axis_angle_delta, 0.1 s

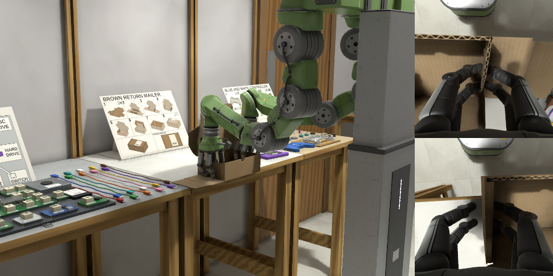R 478 -82 28, 0 9 -100, 1 100 9, 27, tips 18 -21 145, 18 23 145, -18 23 145, -18 -20 145. L 482 127 17, 0 -1 -100, 0 100 -1, 0, tips 20 5 145, 18 -8 146, -18 -7 144, -18 7 144. Base. Camera -755 1527 500, 66 -73 -18, -74 -67 0

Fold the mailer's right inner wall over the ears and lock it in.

right position: 0.2 0.0 0.2; rotation: -0.80 -0.60 0.00 0.5; gripper: 3.2; thumb: 0.0 -0.4 0.1; index: 0.0 0.1 0.1; middle: 0.0 0.1 0.1; ring: 0.0 -0.4 0.1
left position: -0.1 0.1 -0.7; rotation: 1.00 -0.08 -0.04 0.2; thumb: 0.0 -1.2 -0.7; index: 0.0 1.2 -0.4; middle: 0.0 1.6 -0.9; ring: 0.0 -1.6 -0.8
base: 0.0 0.0 0.0
